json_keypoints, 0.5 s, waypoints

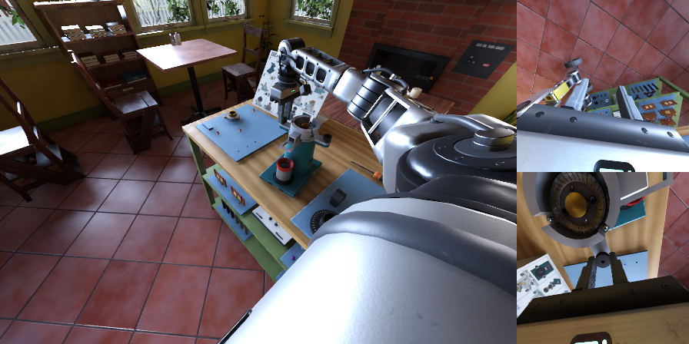R 491 -530 979, 1 0 -100, -1 100 0, 25. L 360 240 1003, 0 0 -100, 87 -50 -1, 52. Base. Head -42 47. Camera 100 -53 1342, 51 -46 -73, -67 -74 0
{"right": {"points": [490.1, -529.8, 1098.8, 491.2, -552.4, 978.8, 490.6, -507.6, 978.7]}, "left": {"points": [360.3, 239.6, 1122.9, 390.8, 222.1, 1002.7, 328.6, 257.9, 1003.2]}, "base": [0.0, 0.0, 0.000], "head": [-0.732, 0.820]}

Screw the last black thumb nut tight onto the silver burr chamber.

{"right": {"points": [489.8, -530.3, 1098.7, 474.4, -536.4, 978.7, 505.6, -523.8, 978.8]}, "left": {"points": [359.9, 239.5, 1123.1, 390.5, 222.1, 1002.9, 328.4, 257.8, 1003.3]}, "base": [0.2, 0.0, 0.000]}
